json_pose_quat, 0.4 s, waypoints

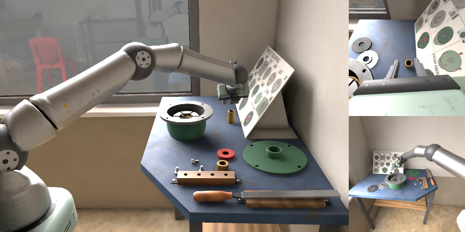R 653 -543 112, 74 1 -67, 7 -100 6, 41. Camera -461 -428 553, 91 9 -41, 8 -100 -5
{"arm": {"position": [0.653, -0.543, 0.112], "rotation": [0.016, 0.914, 0.043, 0.404], "gripper": 0.041}}

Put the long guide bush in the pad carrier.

{"arm": {"position": [0.656, -0.551, 0.091], "rotation": [-0.001, 0.907, 0.001, 0.421]}}
